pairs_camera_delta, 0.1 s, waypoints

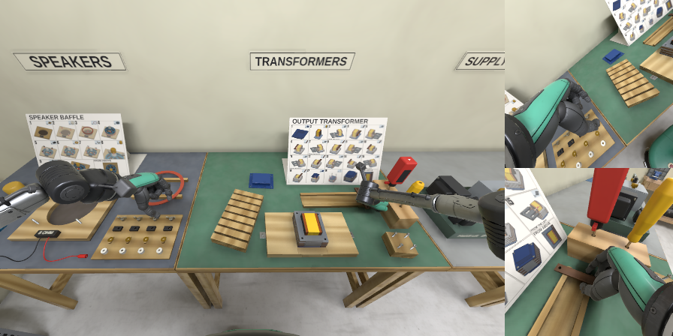R 466 135 777, 0 38 93, 100 -3 1, 13, tips 15 27 124, 15 67 125, 7 44 74, -10 40 66, -21 39 60. L -245 101 511, 17 75 64, -26 66 -71, 26, tips 15 -18 125, 15 -75 126, 6 -43 74, -10 -40 66, -22 -39 60. Base. Head 0 42. Camera 649, 0 -74 -68

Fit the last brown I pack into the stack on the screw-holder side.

R: position x=+0 y=+0 z=-1 grip=-13 thumb thumb_x=+0 thumb_y=+7 thumb_z=-1 index index_x=+0 index_y=-7 index_z=+0 middle middle_x=-1 middle_y=+0 middle_z=+0 ring ring_x=+0 ring_y=+0 ring_z=+1 little little_x=+0 little_y=-1 little_z=+0 | L: position x=+0 y=+0 z=+0 grip=+1 thumb thumb_x=+0 thumb_y=+0 thumb_z=+0 index index_x=+0 index_y=+0 index_z=+0 middle middle_x=+0 middle_y=+0 middle_z=+0 ring ring_x=+0 ring_y=+0 ring_z=+0 little little_x=+0 little_y=+0 little_z=+0 | base forward=+0 left=+0 turn_left=+0.0 | head pan=-0.8 tilt=-0.2
